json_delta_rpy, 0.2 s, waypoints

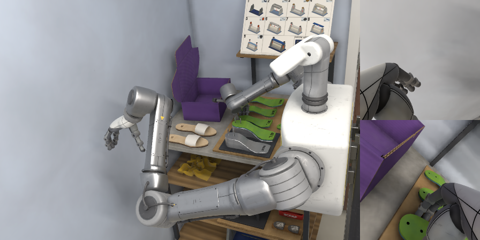R 485 -695 33, -10 1 -99, -6 -100 0, 46, tips 14 21 134, 25 82 135, 7 83 135, -12 83 131. L 674 35 354, 0 0 -100, -100 0 0, 104, tips 9 10 133, 25 -112 135, 6 -113 135, -11 -113 131. Base. Camera -33 951 1119, 40 -75 -52, -91 -38 -14

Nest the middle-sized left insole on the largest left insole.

{"right": {"position": {"x": 0.0, "y": 0.0, "z": 0.2}, "grip": 0.28, "thumb": {"thumb_x": 1.0, "thumb_y": 16.0, "thumb_z": -3.0}, "index": {"index_x": -1.2, "index_y": -10.1, "index_z": -1.1}, "middle": {"middle_x": -0.1, "middle_y": -6.2, "middle_z": -0.9}, "ring": {"ring_x": 0.1, "ring_y": -2.3, "ring_z": -0.2}}, "left": {"position": {"x": -0.3, "y": 0.0, "z": 0.2}, "rotation": {"roll": -0.1, "pitch": -0.1, "yaw": 0.0}}, "base": {"forward": -0.1, "left": -0.1, "turn_left": 0.0}}
